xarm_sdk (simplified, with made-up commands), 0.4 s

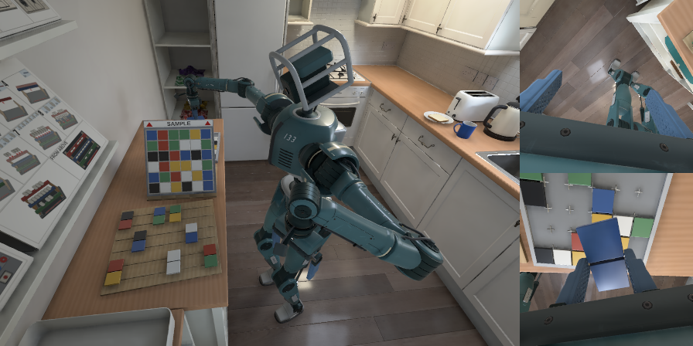R 326 -688 192, -1 -1 -100, 1 -100 1, 46. L 271 401 296, 0 0 -100, 34 -94 0, 110. Base. Camera 514 714 876, -32 -72 -62, -93 37 4
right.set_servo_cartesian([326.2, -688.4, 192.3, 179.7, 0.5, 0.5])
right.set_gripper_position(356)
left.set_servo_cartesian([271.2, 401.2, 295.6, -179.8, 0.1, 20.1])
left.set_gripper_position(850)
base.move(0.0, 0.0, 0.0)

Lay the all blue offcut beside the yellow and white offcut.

right.set_servo_cartesian([262.4, -731.3, 102.5, 179.4, 0.9, -12.0])
right.set_gripper_position(295)
left.set_servo_cartesian([271.1, 401.2, 295.5, -179.8, 0.0, 20.1])
